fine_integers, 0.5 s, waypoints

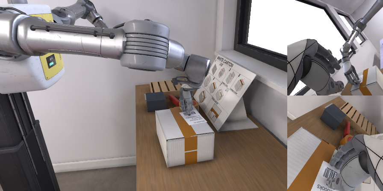R 635 -14 941, 0 -9 -100, -4 100 -9, 26, tips 15 28 134, 24 69 134, 6 71 134, -11 74 131. L 476 334 1122, 24 -70 -68, -25 63 -74, 26, tips 15 -29 134, 25 -72 135, 6 -72 135, -11 -72 131. Base. Camera 429 -822 1365, 3 92 -38, 99 -7 -9
63478,-1383,94085,-557,31349,-1351,2645,1480,2754,13392,2432,6928,13425,632,7109,13429,-1108,7423,13144,47558,33378,112233,-5011,27206,-12039,2615,1508,-2937,13405,2511,-7186,13545,641,-7158,13500,-1097,-7229,13147,0,0,0

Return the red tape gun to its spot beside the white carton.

63419,156,99701,-572,31353,-1394,3093,1469,2743,13390,2526,7451,13569,640,7403,13582,-1112,7478,13152,47611,33378,112227,-5019,27215,-12038,2615,1527,-2891,13393,2510,-7111,13546,639,-7164,13497,-1095,-7234,13144,1,11,6
